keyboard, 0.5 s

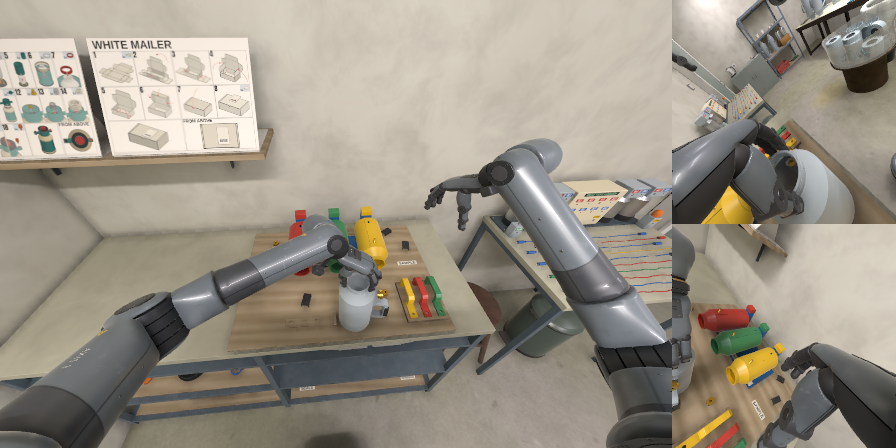R 295 386 480, -1 100 0, -49 0 87, 88, tips 17 -6 124, 28 99 125, 6 99 125, -17 99 122. L 63 573 385, 0 100 1, -100 0 6, 59, tips 16 -9 124, 27 -83 125, 6 -88 125, -16 -80 121. Base. Head -5 41. Camera 794, 0 66 75, 100 0 0

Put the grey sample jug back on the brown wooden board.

L> f1 z6 thumb -4 48 13 index 2 -29 6 middle 0 -20 3 ring 0 -10 1
